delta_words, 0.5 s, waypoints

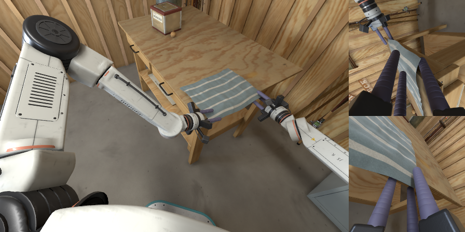R 428 574 547, -29 21 93, -6 -98 20, 40. L 176 559 407, 79 41 46, -35 91 -20, 46. Camera 1368, 0 80 59, 100 0 0

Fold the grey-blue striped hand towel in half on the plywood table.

R left 2 up 11 tipaway 0 close 34 L right 2 up 2 close 39
